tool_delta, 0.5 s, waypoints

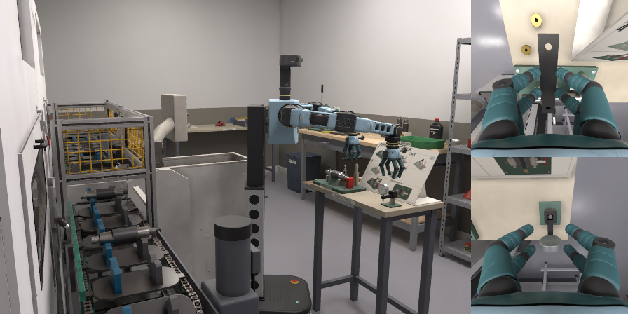R 774 448 1979, 3 100 2, 40 0 -92, 46, tips 19 -31 131, 19 31 131, -19 31 131, -19 -31 131. L 702 443 2427, 1 100 0, 41 -1 -91, 19, tips 19 16 130, 19 -19 131, -19 -19 131, -19 16 131. Base. Camera 568, 0 18 98, 100 1 0

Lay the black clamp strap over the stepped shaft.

R500500500t500500501i500500500m500500500r500500500 L387518501501498501485t500487495i500526488m500524490r500477489 B500500500
